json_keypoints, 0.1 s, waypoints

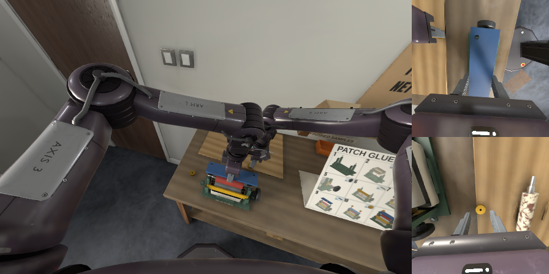R 523 -237 866, 0 0 -100, 95 -30 0, 44. L 407 -104 957, 0 0 -100, -95 30 0, 49. Base. Camera 137 -3 1450, 69 0 -73, 0 -100 0
{"right": {"points": [523.3, -237.0, 985.9, 492.3, -227.4, 866.0, 553.5, -246.7, 865.9]}, "left": {"points": [407.6, -103.7, 1076.7, 374.4, -93.3, 956.8, 440.5, -114.2, 956.7]}, "base": [0.0, 0.0, 0.000]}

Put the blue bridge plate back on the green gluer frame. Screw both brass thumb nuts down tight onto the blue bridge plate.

{"right": {"points": [522.9, -237.1, 986.2, 492.0, -227.4, 866.3, 553.3, -246.7, 866.1]}, "left": {"points": [408.7, -103.5, 1072.0, 380.2, -94.6, 952.1, 436.9, -112.6, 952.0]}, "base": [0.3, 0.1, 0.000]}
